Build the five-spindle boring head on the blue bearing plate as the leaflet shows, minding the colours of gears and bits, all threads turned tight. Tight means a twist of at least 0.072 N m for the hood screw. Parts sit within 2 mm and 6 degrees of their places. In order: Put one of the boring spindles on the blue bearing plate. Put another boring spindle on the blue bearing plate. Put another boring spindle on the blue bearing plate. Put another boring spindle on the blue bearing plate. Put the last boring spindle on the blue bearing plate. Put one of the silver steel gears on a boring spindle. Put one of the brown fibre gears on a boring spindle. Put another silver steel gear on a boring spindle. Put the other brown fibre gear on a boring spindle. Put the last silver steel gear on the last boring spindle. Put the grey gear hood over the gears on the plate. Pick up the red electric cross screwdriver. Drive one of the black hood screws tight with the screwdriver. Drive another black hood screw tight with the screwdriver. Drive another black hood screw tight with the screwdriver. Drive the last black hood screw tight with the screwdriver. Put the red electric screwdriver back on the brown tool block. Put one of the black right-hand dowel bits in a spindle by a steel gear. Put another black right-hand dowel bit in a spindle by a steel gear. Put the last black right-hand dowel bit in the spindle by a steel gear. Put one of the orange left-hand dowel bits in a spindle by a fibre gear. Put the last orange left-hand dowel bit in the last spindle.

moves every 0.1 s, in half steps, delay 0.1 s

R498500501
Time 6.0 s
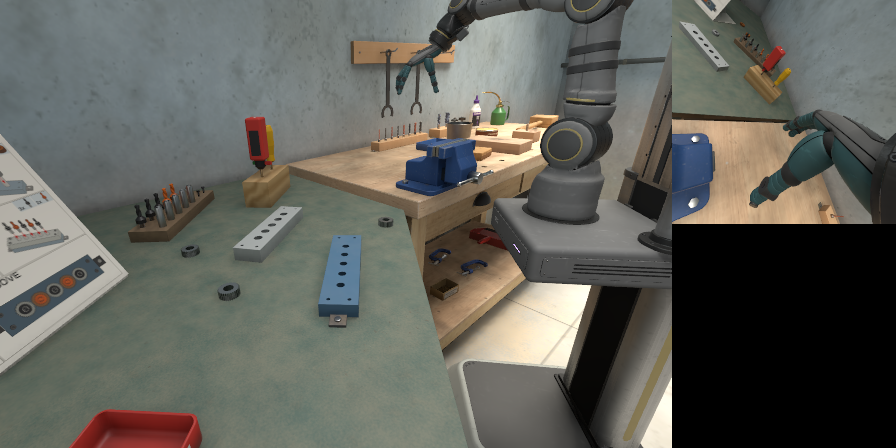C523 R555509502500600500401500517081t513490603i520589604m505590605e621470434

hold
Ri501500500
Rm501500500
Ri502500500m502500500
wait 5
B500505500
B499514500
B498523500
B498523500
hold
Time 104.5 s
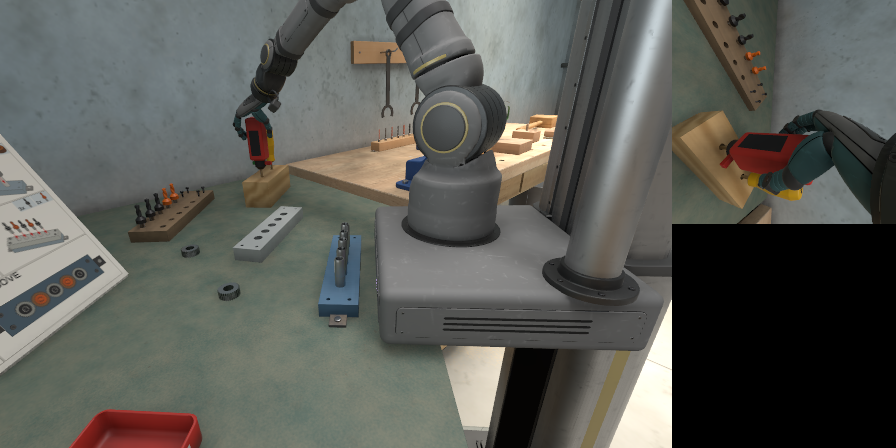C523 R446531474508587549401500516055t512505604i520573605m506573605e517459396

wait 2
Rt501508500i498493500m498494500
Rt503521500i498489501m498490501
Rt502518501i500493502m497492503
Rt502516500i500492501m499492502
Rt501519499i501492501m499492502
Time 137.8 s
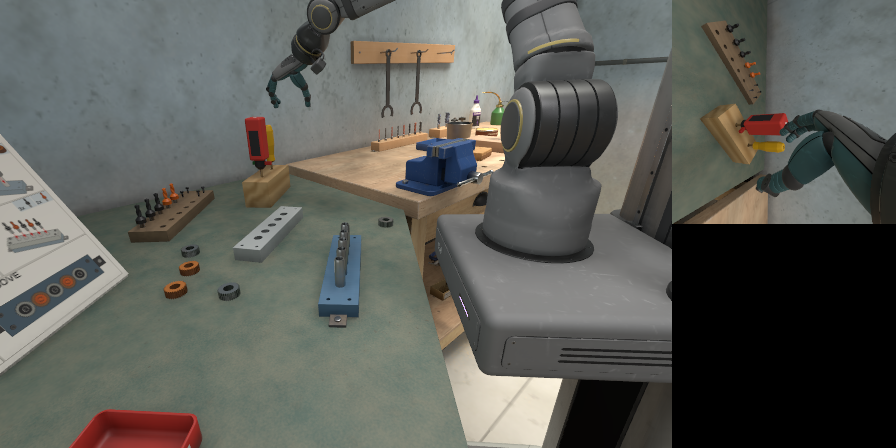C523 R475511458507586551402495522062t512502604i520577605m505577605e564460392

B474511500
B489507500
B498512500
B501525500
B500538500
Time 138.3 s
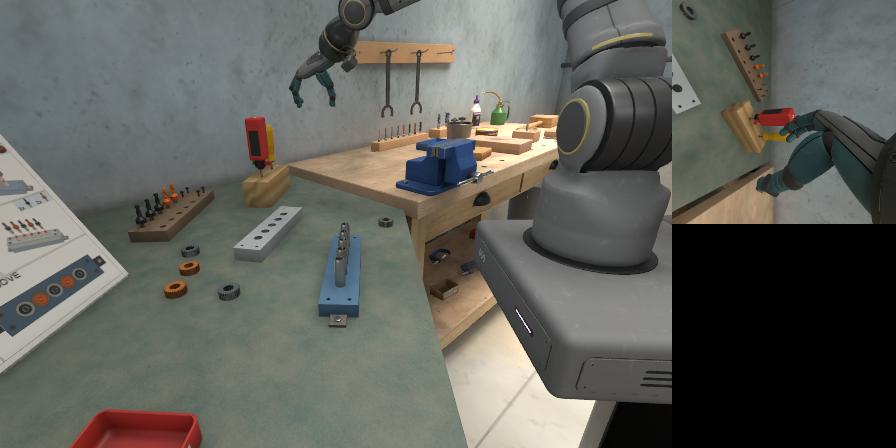C523 R486512452507586551403495522062t512502604i520577605m505577605e575460385

B500541500
B500532500
hold
hold
hold
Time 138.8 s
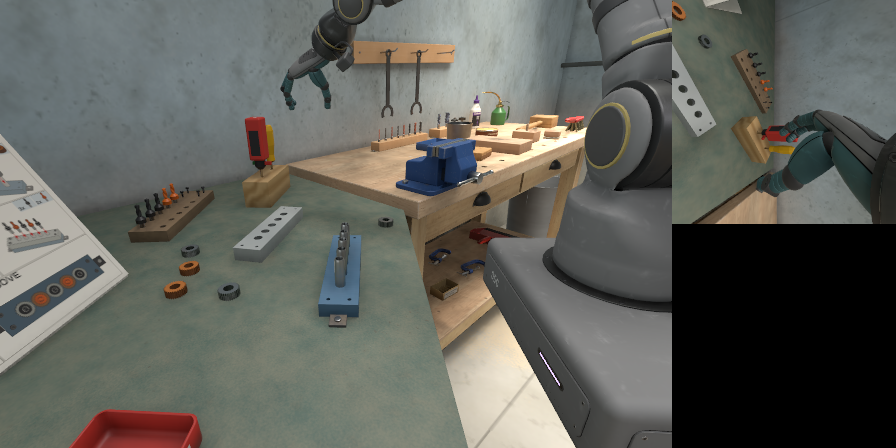C523 R484511435507586551403495522062t512502604i520577605m505577605e574460369

hold
hold
hold
hold
R498490501
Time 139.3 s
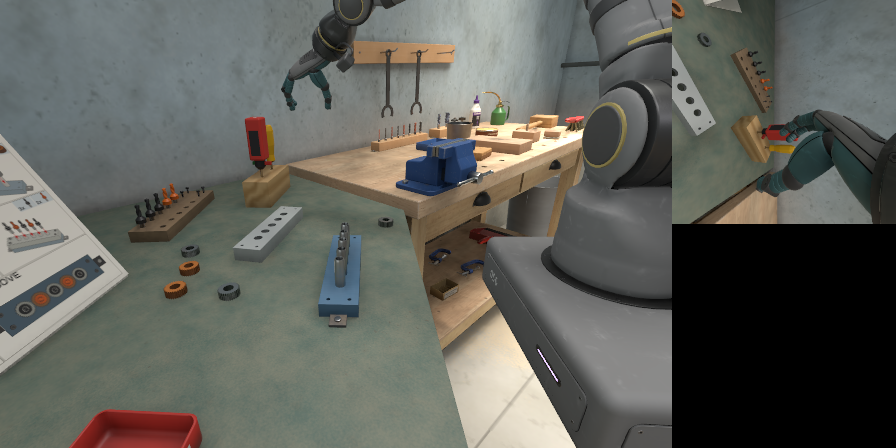C523 R484511436507586551403495522062t512502604i520577605m505577605e574460370

R500480500
R500472500
R500474500
R497482499
R498490501
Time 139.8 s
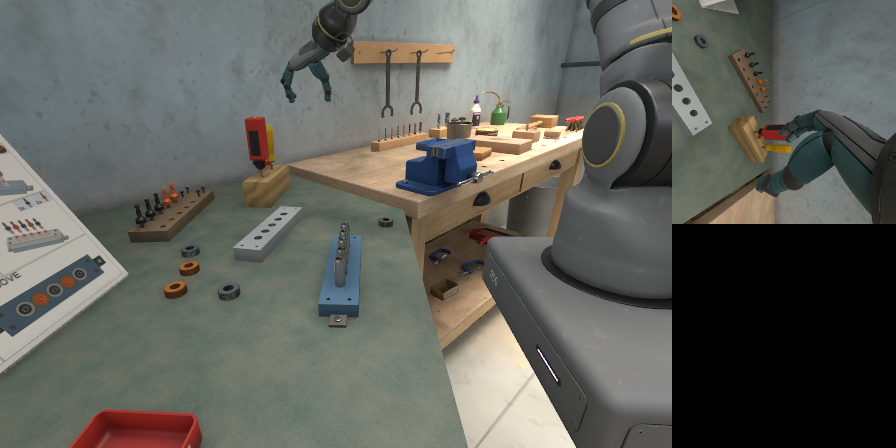C523 R484507436507586551403495522062t512502604i520577605m505577605e574459370

hold
R500500500
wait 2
R501498502
R508494503
R515486505500502500500
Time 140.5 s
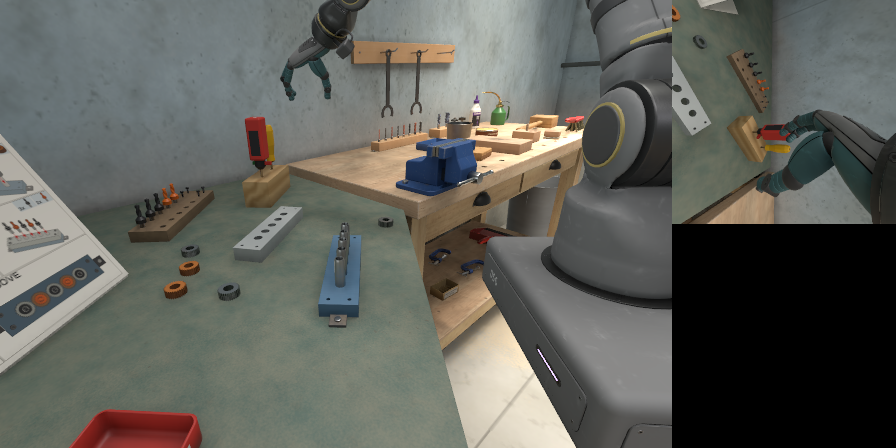C523 R484506436507586551403495522062t512502604i520577605m505577605e574459370

R525478507498504501500
R534470510497506499500
R546464511497506499500
R553460508497506499500
R559456506497506499500
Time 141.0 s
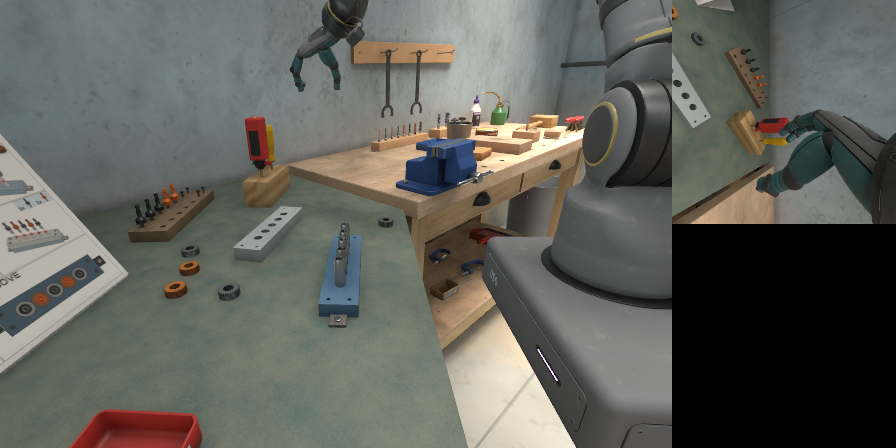C523 R489502438508586550403495524062t512502604i520577605m505577605e578458367

R562452503497506497500
R566452499498506494500e523484460
R567454494497506493500e518484454
R566458488497504493500e514484451
R561462481494502492500e509486453
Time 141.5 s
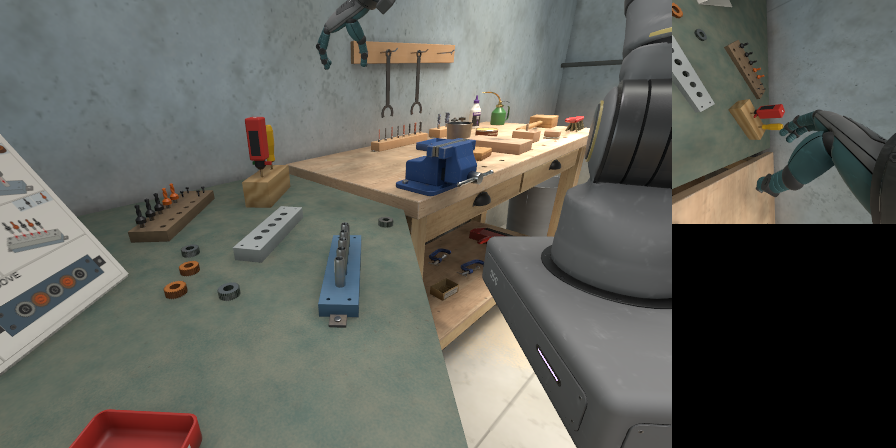C523 R503492438512587548404497528062t512502604i520577605m505577605e584455360

R556470477492498490500e502486452
R550478473490496487500e492488454
R542488472488494486500e484490457
R535498470486492486500e478490462
R526510470484490487500e471492466
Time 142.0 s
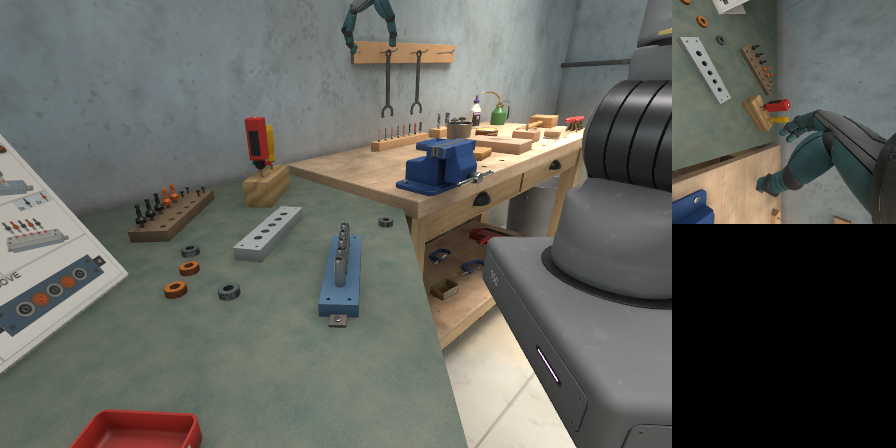C523 R516485434518588544404505528062t512502604i520577605m505577605e584452349

R519520473482488488500e468494474
R514530477478488489500e463498483
R509536481477486492500e461500494
R507542484474486495500
R504544490474484500500
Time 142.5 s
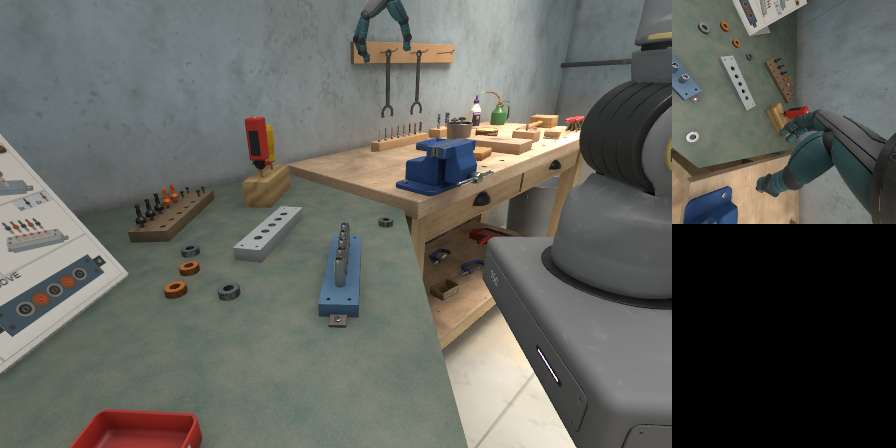C523 R522489427522591534403517518062t512502604i520577605m505577605e578451344

R503544492473484502500
R505542496474486506500e474504521
R504538498475486508500e483504527
R504536500477488512500
R505532502478488515500
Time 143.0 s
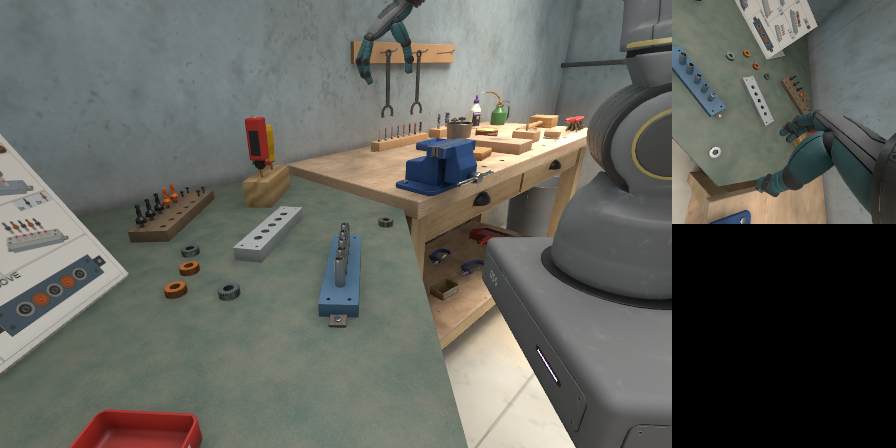C523 R523499424518597517402518502062t512502604i520577605m505577605e571452347

R503528503481490517500
R504520505485492515500e497506525
R504516505488494513500e503506523
R504512505490496513500e506504519
R502508504492496512500e503504514
